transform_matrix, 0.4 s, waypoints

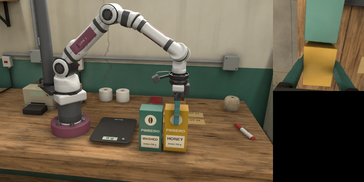R 257 -394 134, 1 0 -100, 71 71 1, 59. Camera -388 -1011 551, 56 76 -33, 80 -60 0
matrix: -0.707 0.707 0.007 0.257 0.707 0.707 0.001 -0.394 -0.004 0.006 -1.000 0.134; gripper: 0.059

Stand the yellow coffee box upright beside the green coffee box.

matrix: -0.707 0.707 0.005 0.256 0.707 0.707 -0.001 -0.394 -0.004 0.003 -1.000 0.126; gripper: 0.057
